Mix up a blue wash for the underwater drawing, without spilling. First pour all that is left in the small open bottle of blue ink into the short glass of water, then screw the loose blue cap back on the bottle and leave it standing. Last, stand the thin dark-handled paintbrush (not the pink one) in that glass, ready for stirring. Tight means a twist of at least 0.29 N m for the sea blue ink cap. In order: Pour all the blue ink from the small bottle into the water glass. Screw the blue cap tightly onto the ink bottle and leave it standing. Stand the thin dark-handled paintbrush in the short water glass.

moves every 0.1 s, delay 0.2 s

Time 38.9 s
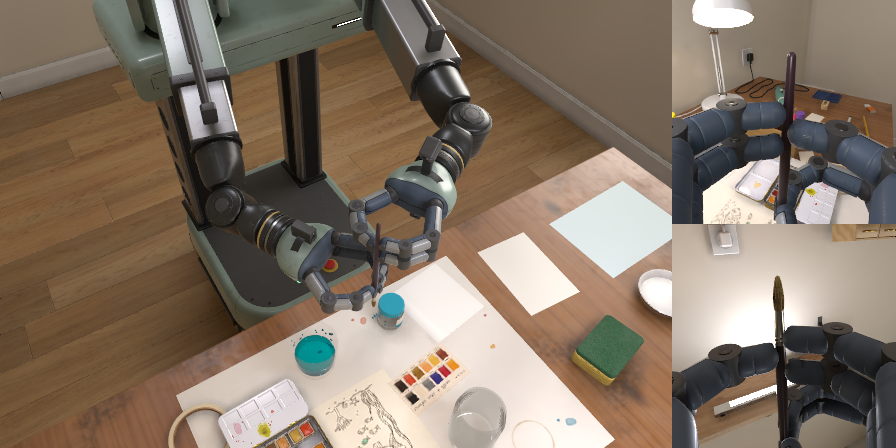C549 R513644352583500444556500583003t500488629i512508630m488508630e455635408 L511623351447503416415501553001t500511629i512493630m488493631e536618426

Rt500499500i500501500m500501500
Rt500497500i500503500m500504500
Rt500495500i500505500m500506500
Rt500488501i500513500m500512500
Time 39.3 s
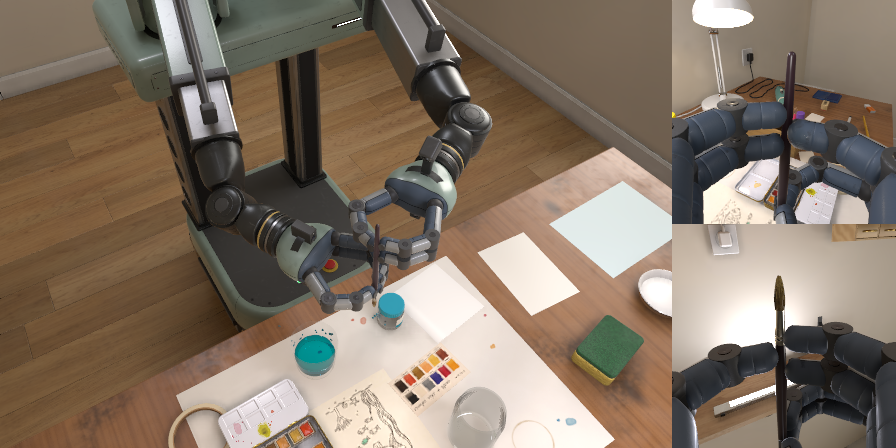C549 R513644352583500444556500583004t500487630i512508631m488508630e455635408 L511623351447503416416501553001t500511629i512493630m488493631e536617426

Rt500492500i500511500
hold
Rt500500499i500503500 Li500502499m500503498
hold
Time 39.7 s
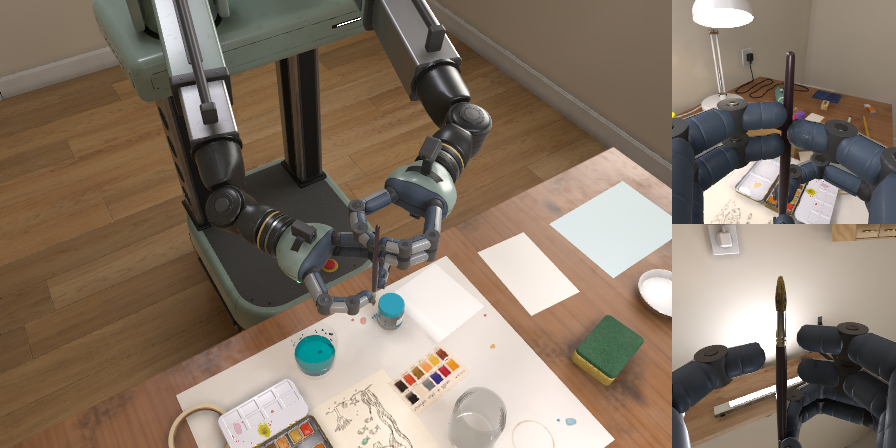C549 R513644352583500444556500583023t500478630i512518631m488518630e455635408 L511623351447503416416501553001t500511629i512493630m488493631e536618426

hold
hold
R499499501
R495499504
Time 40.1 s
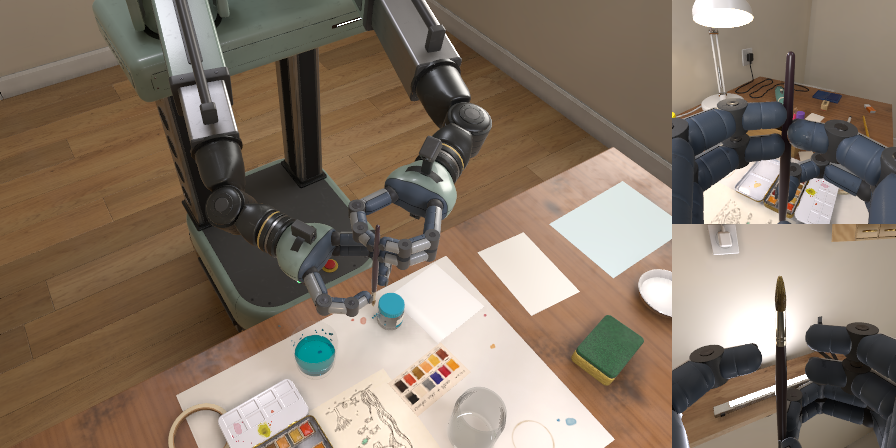C549 R513644352583500444556500583026t500478629i512521631m488521630e455635408 L511623351447503416416501553001t500511629i512493630m488493631e536618426

R489499507
R478499512499500501500
R467498515497500502500 L500500500
R455496515493500505500 L496502499502500499500
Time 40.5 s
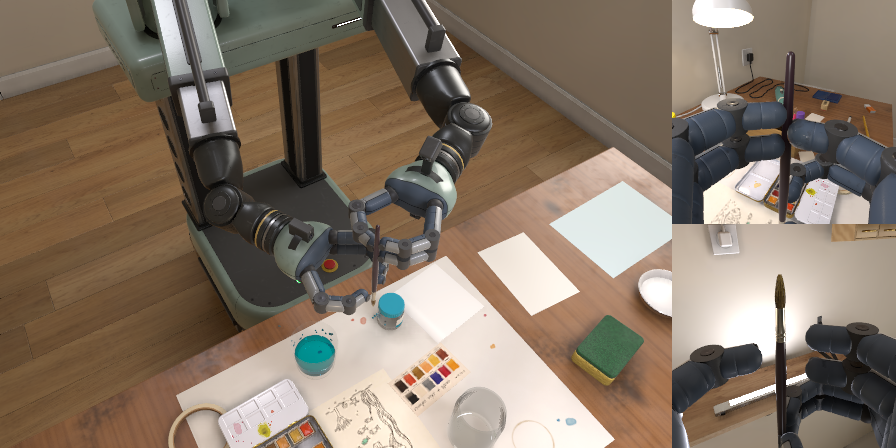C549 R511644353583500444556500583026t500478629i512521631m488521630e454634409 L511623351447503416416501553001t500511629i512493630m488493631e536618426

R447495512490500507500 L492505497504499498500
R442494509486500509500 L484510493506500496500
R439493506485500510500 L477516490509500495500
R438492505484500510500 L469522486512500493500
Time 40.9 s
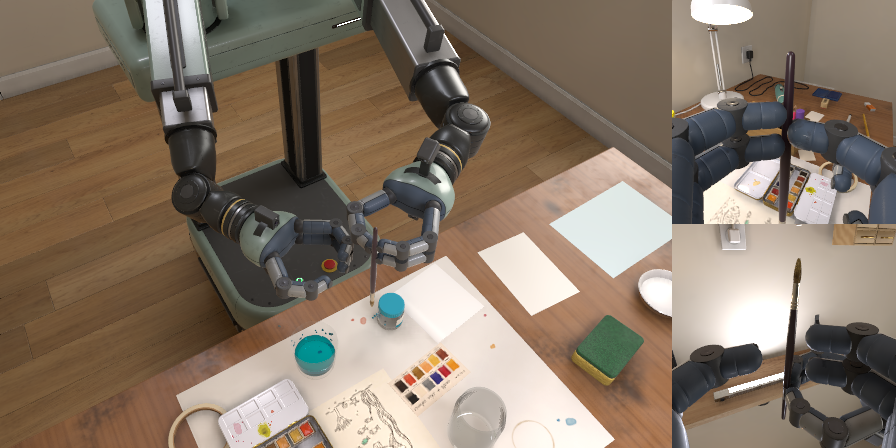C549 R498643357583500444556508583026t500478629i512521631m488521630e443633414 L510624350447505415415501553001t500511629i512493630m488493631e535617425

R438492505484500511500 L464526484514500491500
R441492505484500510500 L460529482516500490500
R446493504485500510500 L459529482516500490500
R457495503488500507500 L463526483514499491500
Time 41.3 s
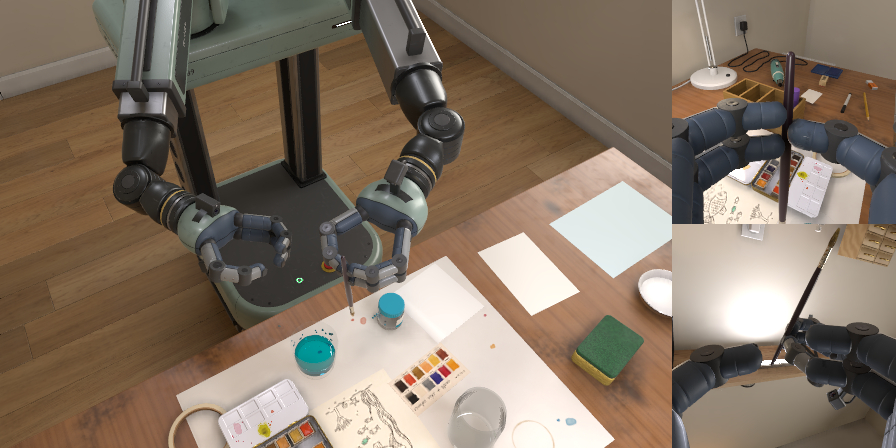C549 R476641359583500444553530579026t500478629i512521631m488521630e426631417 L500632346448519417415500553001t500511629i512493630m488493631e527616421

R470496502492500505500 L468522486512499492500
R483497502496500503500 L477517490509500494500
R493498501 L484511493507500496500
L492506496
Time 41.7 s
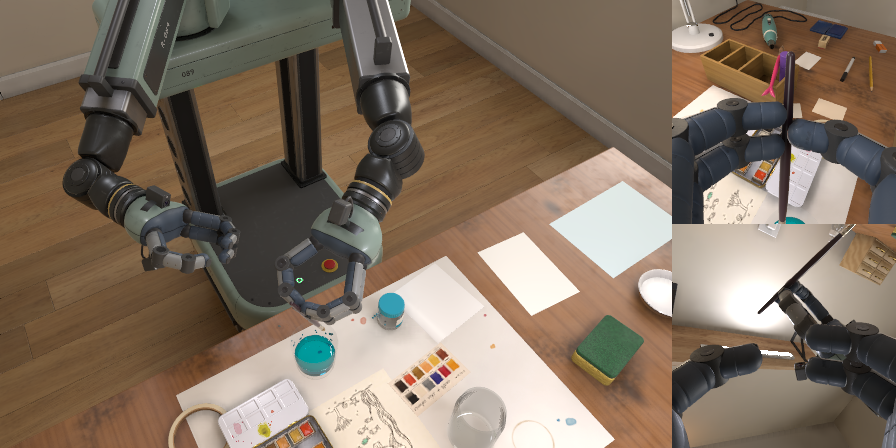C549 R460639361583500444550546574026t500478629i512521631m488521630e414630418 L487642340451539422415500553001t500511629i512493630m488493631e514615412

hold
L499500500
hold
hold
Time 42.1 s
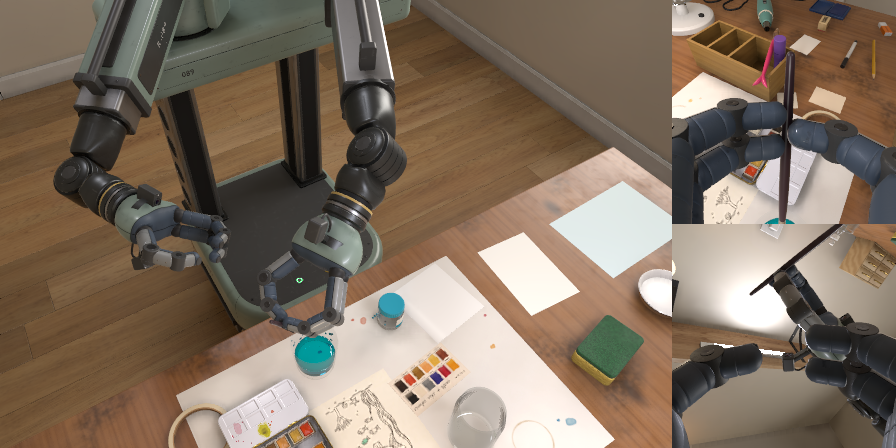C549 R458639361583500444549548573026t500478629i512521631m488521630e412629418 L483645338453545424415500553001t500511629i512493630m488493631e510614409

hold
hold
hold
hold
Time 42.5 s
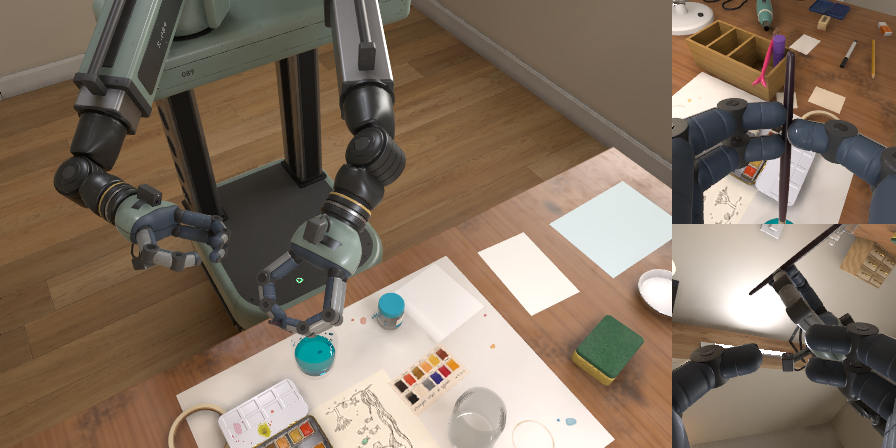C549 R459639361583500444549548573026t500478629i512521631m488521630e412629418 L483645338453545424415500553001t500511629i512493630m488493631e510614409

hold
R501499500 L501503500501500499500
L501508500502500498500
L500515500504500497500
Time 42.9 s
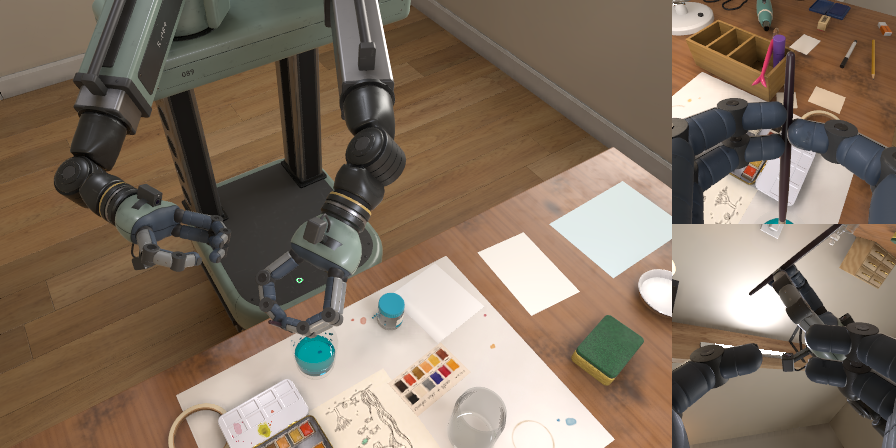C549 R459639361583500444549548573026t500478629i512521631m488521630e412629418 L483645338453545424415500553001t500511629i512493630m488493631e510614409

L500522500505501496500
L500527500506501495500
L500529500507501495500
L500527500506501495500
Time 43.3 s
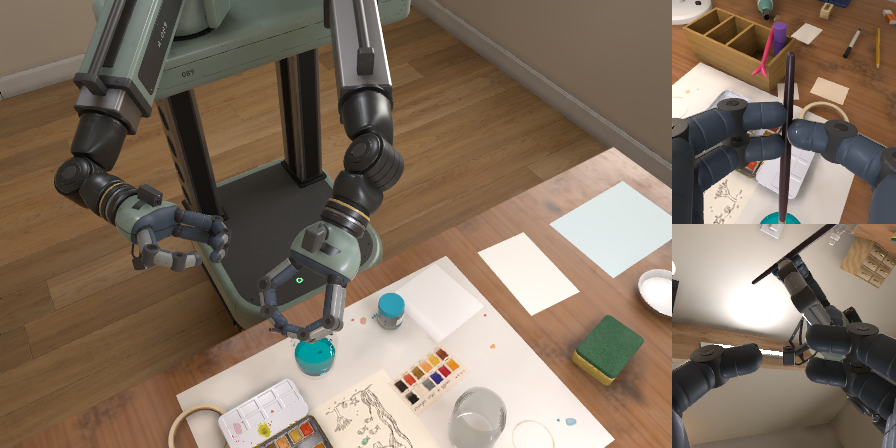C549 R459639361583500444549548573026t500478629i512521631m488521630e413629418 L483650338454549426415501553001t500511629i512493630m488493631e509616408

L501524501506500496500
L501520501505500496500
L501517501504500497500
L501515501504500497500
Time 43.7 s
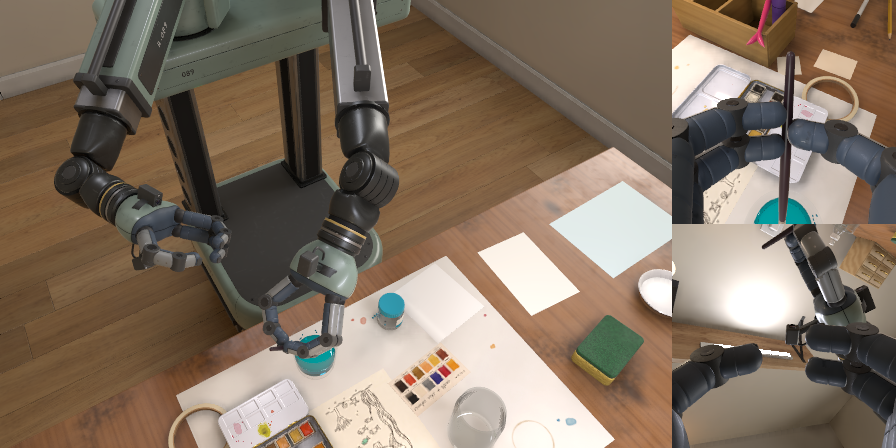C549 R459639361583500444549548573026t500478629i512521631m488521630e413629418 L483658338456556430416502554001t500511629i512493630m488493631e508621405

L502514502504500498500
L501511501503500498500
L501508501
hold
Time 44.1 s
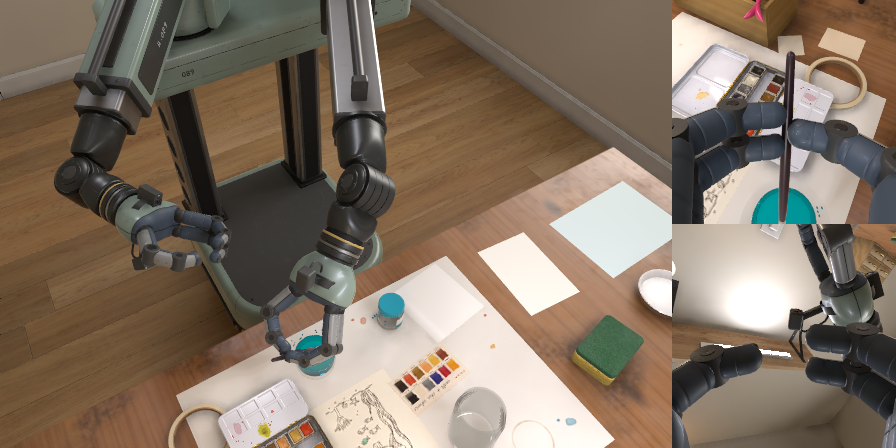C549 R459639361583500444549548573026t500478629i512521631m488521630e413629418 L483666339458562433416502554001t500511629i512493630m488493631e507623404

hold
hold
Lt500498500
Lt500499500i500501500m500501500
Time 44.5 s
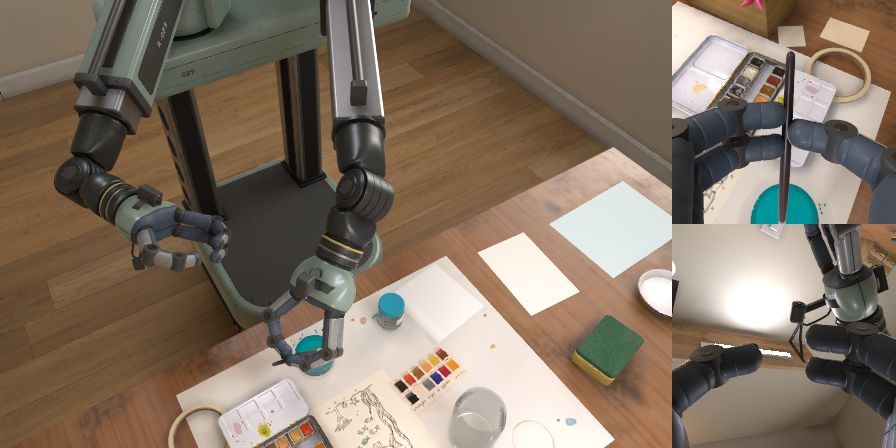C549 R459639361583500444549548573026t500478629i512521631m488521630e413629418 L483668339459563434416502555001t500511629i512493630m488493631e507624403

Lt500501500i500499500m500499500
Lt500503500i500497500m500497500
Lt500505500i500495500m500495500
Lt500512500i500486500m500485500
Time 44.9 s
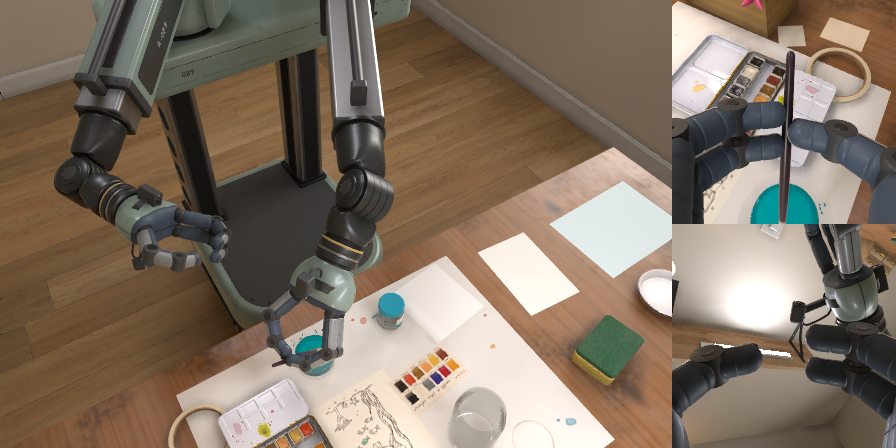C549 R459639361583500444549548573026t500478629i512521631m488521630e413629418 L483668339459563434416502555001t500511630i512493631m488493631e507624403

Lt500510500i500487500m500487500
hold
hold
hold
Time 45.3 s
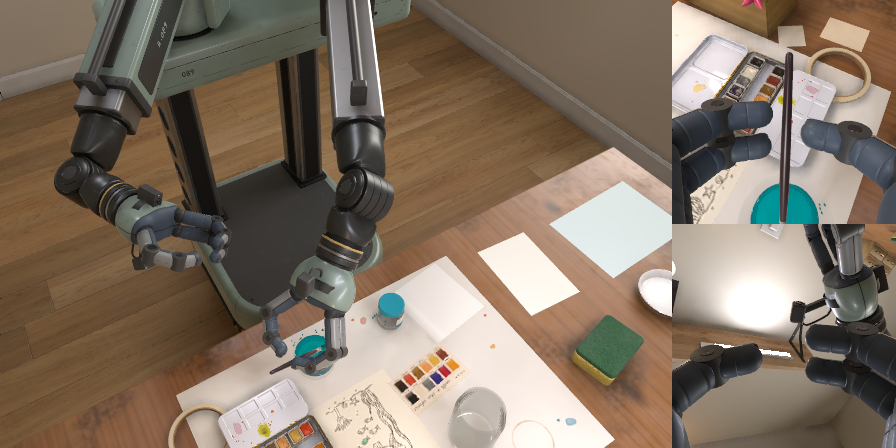C549 R459639361583500444549548573026t500478629i512521631m488521630e413629418 L483668339459563434416502555021t500521630i512483631m488482631e507624403

hold
hold
hold
L502497503
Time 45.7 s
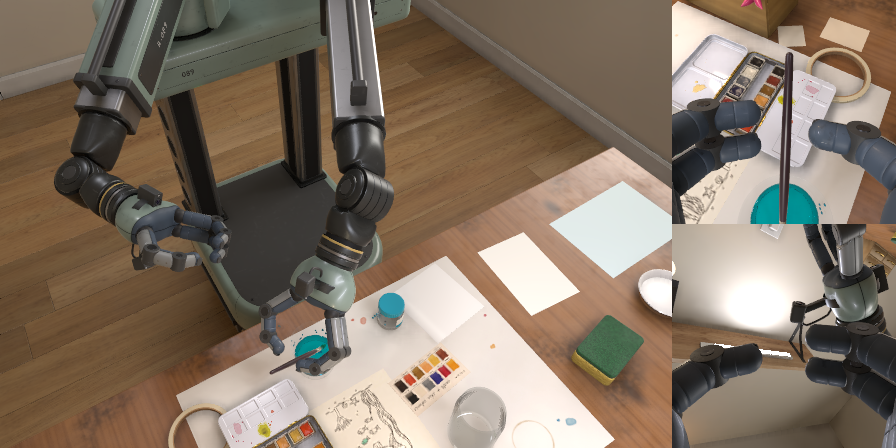C549 R459639361583500444549548573026t500478629i512521631m488521630e413629418 L483668339459563434416502555028t500524630i512478631m488478631e507624403

L504494505
L507488511
L510482516
L513474521
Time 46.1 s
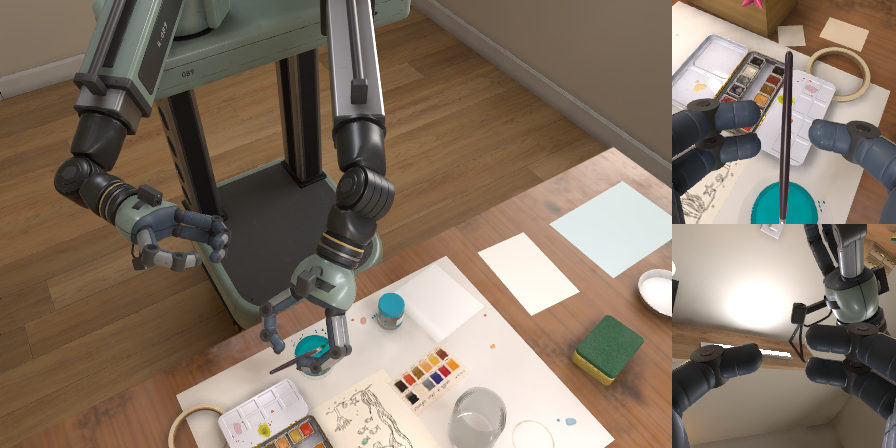C549 R459639361583500444549548573026t500478629i512521631m488521630e413629418 L484667339459563434416502555028t500524630i512478631m488478631e507624404

R501499501 L516466524
L517459527
L518453529
L518452529
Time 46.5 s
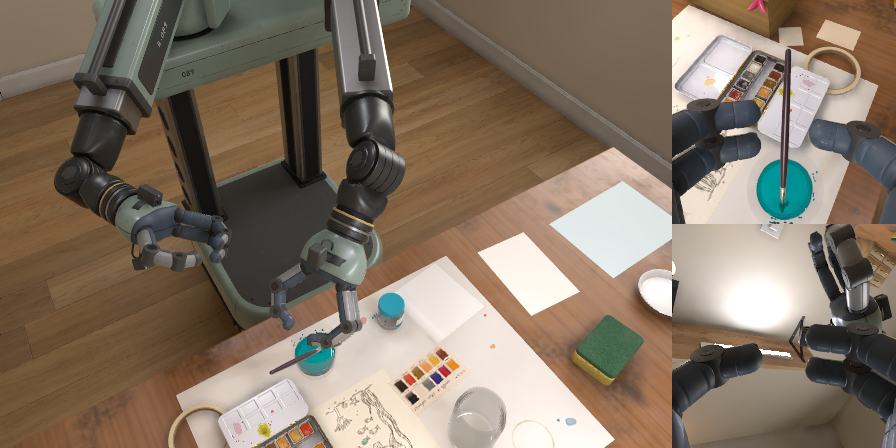C549 R459639361583500444549548573026t500478629i512521631m488521630e413629418 L488660346459563434416502554028t500524630i512478631m488478631e511617410

L517454527
L514463522
L511473516
L506484509
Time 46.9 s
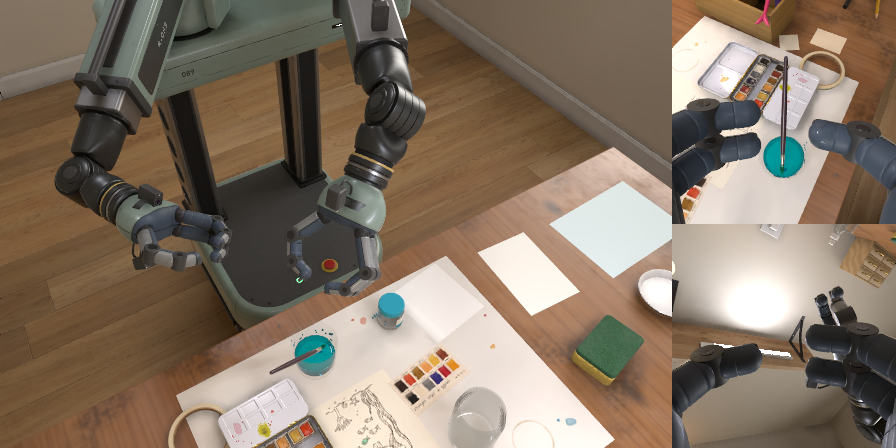C549 R459639361583500444549548573026t500478629i512521631m488521630e413630418 L494644355459563434416502554028t500524630i512478631m488478631e515604420

L503491504
hold
hold
hold
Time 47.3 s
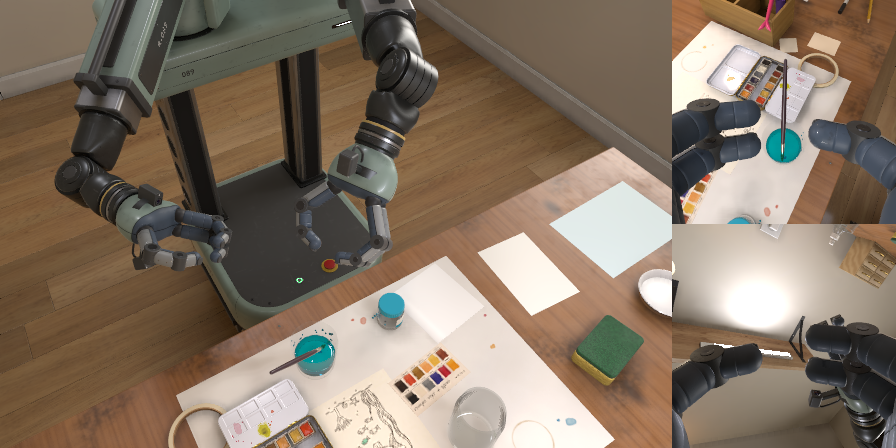C549 R459639361583500444549548573026t500478629i512521631m488521630e413630418 L496637359459563434416502555028t500524630i512478631m488478631e517598424

hold
hold
hold
hold
